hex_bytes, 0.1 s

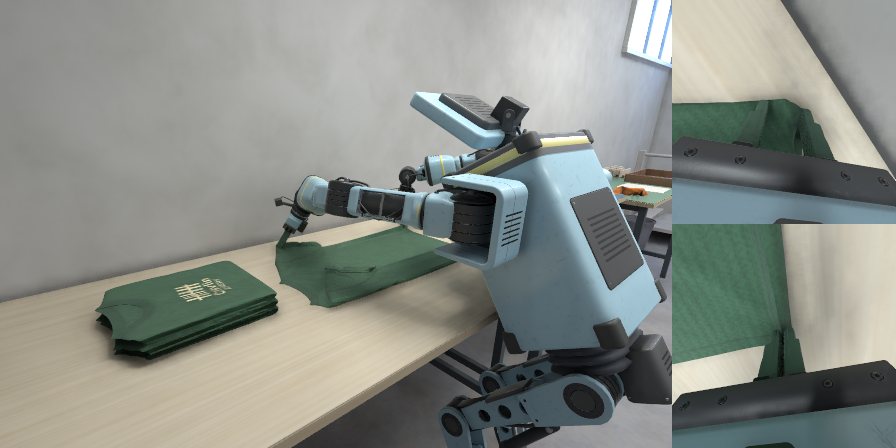R 295 455 1527, 0 100 2, -63 -1 78, 4. L -187 460 1293, -50 86 6, 12 0 99, 39. Base. Camera 484, 1 29 96, 100 -2 0

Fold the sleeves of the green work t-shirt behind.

800800800800800800FAC7FC804812800800800A61800800800
